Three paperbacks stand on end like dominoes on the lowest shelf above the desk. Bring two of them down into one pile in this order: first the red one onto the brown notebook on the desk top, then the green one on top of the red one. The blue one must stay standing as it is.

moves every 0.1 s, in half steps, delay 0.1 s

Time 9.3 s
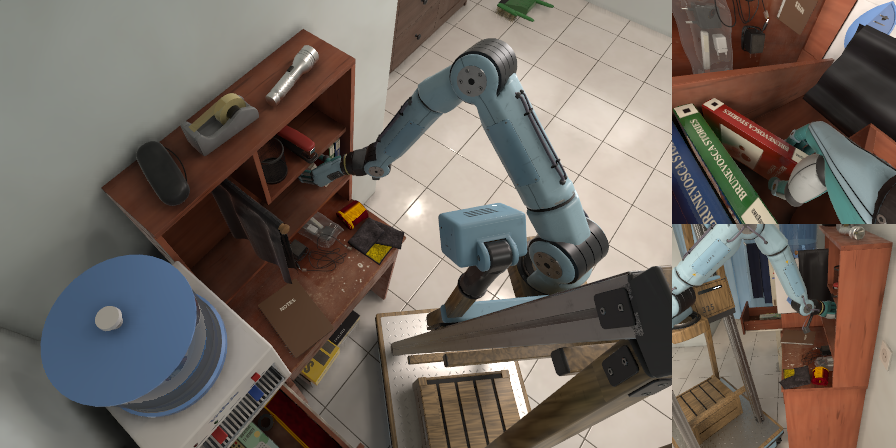C562 R470761444433524570441540430033t515523624i521571625m504571625r488571622l472573609e565651419

R508522503485506494500
hold
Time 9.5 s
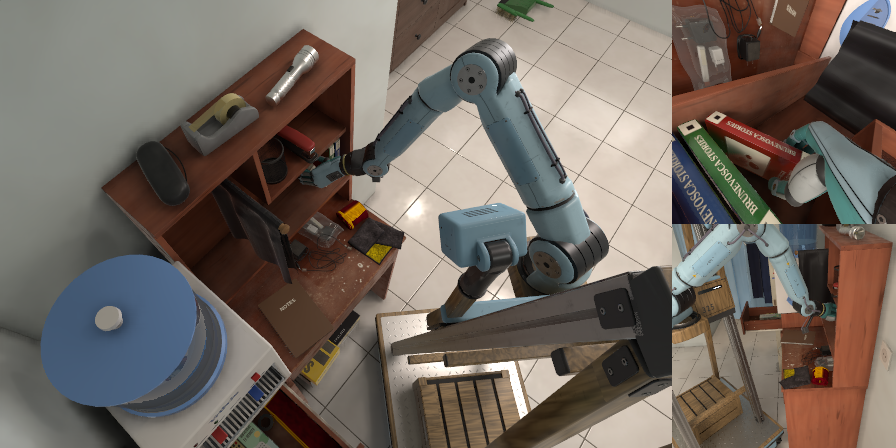C562 R471765445436533570440535428033t515523624i521571625m504571625r488571622l472573609e566653422

R502502498
hold
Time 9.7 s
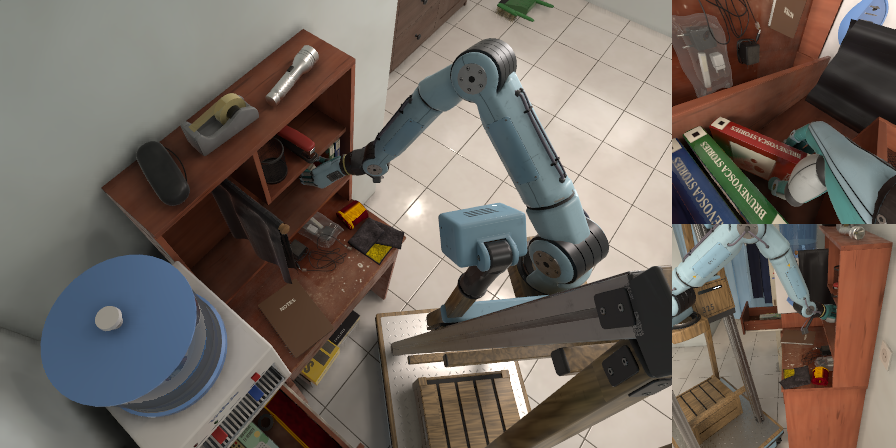C562 R471766445437535570439534428033t515523624i521571625m504571625r488571622l472573609e566653422

hold
R501498496t500503500i500496500m500497500r500496500l500496500
R499500496t500505500i500495500m500496500r500495500l500495500
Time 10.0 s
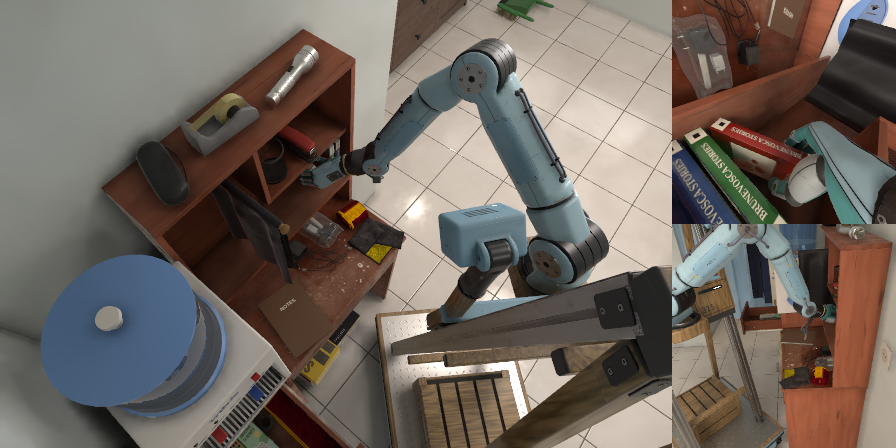C562 R471766445438535570439534428033t515523624i521571625m504571625r488571622l472573609e566653422

Ri500494500m500496500r500495500l500495500
R499500496t500504500i500494500m500496500r500495500l500495500
